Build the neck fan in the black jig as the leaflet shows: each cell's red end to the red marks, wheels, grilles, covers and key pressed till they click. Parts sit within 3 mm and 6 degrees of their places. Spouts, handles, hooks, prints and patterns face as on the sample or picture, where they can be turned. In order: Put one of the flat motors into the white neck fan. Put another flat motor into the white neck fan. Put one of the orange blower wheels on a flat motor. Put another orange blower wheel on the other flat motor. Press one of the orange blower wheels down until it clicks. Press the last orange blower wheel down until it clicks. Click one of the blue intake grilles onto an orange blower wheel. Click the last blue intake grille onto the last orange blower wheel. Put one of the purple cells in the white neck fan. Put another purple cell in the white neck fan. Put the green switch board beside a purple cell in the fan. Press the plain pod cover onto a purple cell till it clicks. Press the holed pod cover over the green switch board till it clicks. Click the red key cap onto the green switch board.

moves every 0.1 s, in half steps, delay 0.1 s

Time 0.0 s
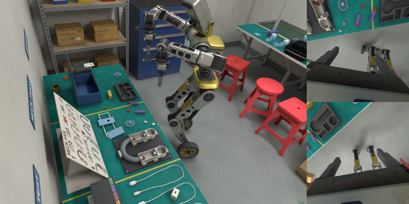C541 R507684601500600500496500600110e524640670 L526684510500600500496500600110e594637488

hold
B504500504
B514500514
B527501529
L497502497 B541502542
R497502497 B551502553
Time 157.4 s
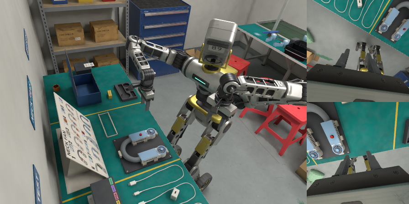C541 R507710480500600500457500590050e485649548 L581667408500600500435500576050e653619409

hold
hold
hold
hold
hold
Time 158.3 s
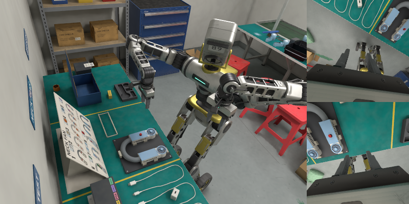C541 R507709482500600500457500590050e485648550 L581667408500600500435500576050e653619409

done
